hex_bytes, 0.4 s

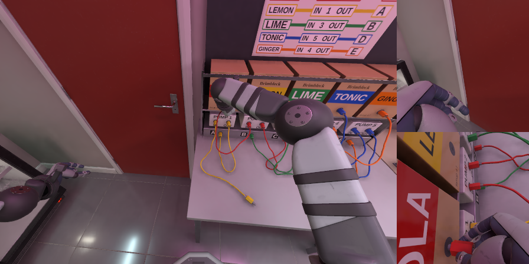R 123 396 587, -21 37 91, 64 75 -16, 0, tips 6 41 100, 11 64 105, 6 38 53, -8 37 48. L -407 460 271, 37 76 53, 82 0 -57, 16, tips 13 -19 104, 13 -60 105, 6 -36 63, -8 -34 55. Base. Head 0 45. Camera 649, 0 71 71, 100 0 0

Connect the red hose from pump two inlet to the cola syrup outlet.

7B588079F8017F47FED107BA55796A773A7A9AA8067F185D80A7E185080D7F98137FD7F97FECCF800800800800800800800800800800800800805801800800800
